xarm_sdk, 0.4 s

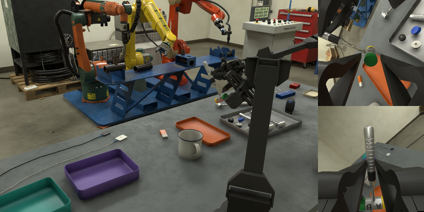R 496 2 227, 28 95 -10, 76 -28 -59, 15. L 407 19 164, 76 -25 -59, -64 -32 -70, 37. Camera -165 997 582, 64 -66 -39, -72 -70 1
right.set_servo_cartesian([495.6, 1.7, 226.8, -99.2, -53.4, -9.1])
right.set_gripper_position(198)
left.set_servo_cartesian([407.1, 19.3, 164.2, -130.5, -23.8, -89.1])
left.set_gripper_position(472)

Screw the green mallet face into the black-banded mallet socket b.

right.set_servo_cartesian([495.6, 1.6, 226.8, -99.2, -53.4, -9.2])
right.set_gripper_position(68)
left.set_servo_cartesian([408.5, 23.3, 164.5, -155.4, -49.3, -47.8])
